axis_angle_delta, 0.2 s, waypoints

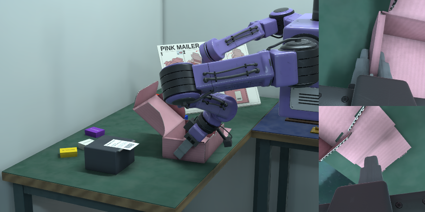R 435 -207 93, 1 2 -100, 82 -57 0, 0. L 442 70 25, 63 1 -78, 2 -100 0, 14. Base. Camera -124 1537 632, 38 -88 -28, -92 -40 -1

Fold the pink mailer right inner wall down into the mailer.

right position: 0.4 -2.0 -0.9; rotation: -0.05 0.04 -1.00 11.5; gripper: 0.0
left position: 0.4 0.0 -1.2; rotation: 0.11 -0.98 -0.18 1.2; gripper: 1.0
base: 0.0 0.0 0.0
